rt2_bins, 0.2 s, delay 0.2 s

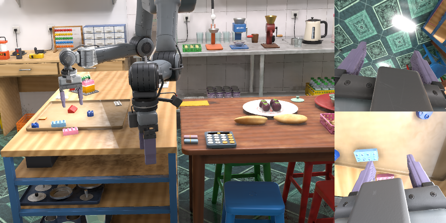R 424 -121 952, 0 0 -100, -98 -19 0, 67. L 204 737 1050, 0 0 -100, 0 -100 0, 94. Base. Camera 343 1828 1527, -17 -93 -31, -98 19 -3

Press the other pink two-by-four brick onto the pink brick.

0 132 163 121 128 126 124 74 128 128 128 128 128 128 0 128 128 128
